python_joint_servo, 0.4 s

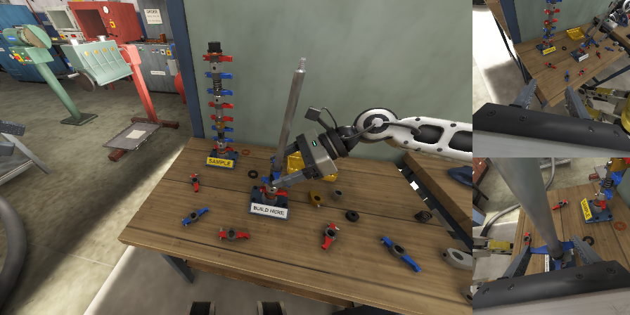R joints 88 63 -94 116 -59 46 -47, 405 -104 158, 7 76 -65, 100 -9 0, 80. L joints 58 115 -47 112 149 -68 122, 337 372 304, 44 -63 -64, -82 -57 0, 56. Torso joints 309. Base. Head 0 42. Camera 124 0 450, 75 0 -66, 0 -100 0
right.servo_j([1.536, 1.105, -1.633, 2.027, -1.034, 0.797, -0.819])
right.gripper.move(0.080)
left.servo_j([1.006, 2.014, -0.814, 1.951, 2.593, -1.181, 2.123])
left.gripper.move(0.056)
torso.move(0.309)
base.move(0.000, 0.000, 0.000)
head.move(0.000, 0.727)

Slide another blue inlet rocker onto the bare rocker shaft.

right.servo_j([1.508, 0.992, -1.582, 1.824, -0.839, 1.064, -1.176])
right.gripper.move(0.070)
left.servo_j([1.005, 2.013, -0.808, 1.949, 2.593, -1.185, 2.126])
torso.move(0.308)
head.move(0.000, 0.725)
